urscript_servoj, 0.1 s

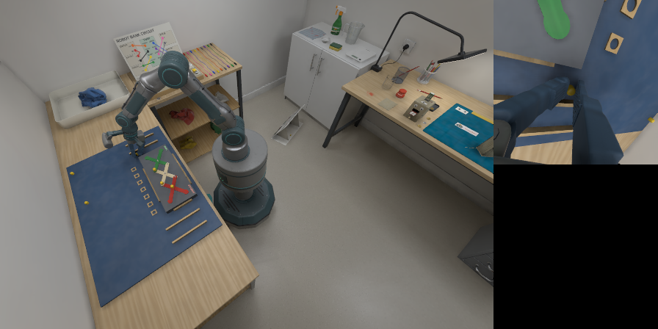R joints 33 24 109 17 33 44, 523 -278 862, 30 -1 -95, 95 -1 30, 13. Torso joints 48. Base. Camera 406 668 1778, -31 -46 -83, -81 59 -2
servoj([0.5826, 0.4182, 1.9099, 0.2934, 0.5726, 0.7711])
rq_move(218)
set_torso([0.048])
set_base([0.000, 0.000, 0.0000])

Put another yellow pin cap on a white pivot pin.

servoj([0.5826, 0.4214, 1.9083, 0.2926, 0.5734, 0.7715])
rq_move(229)
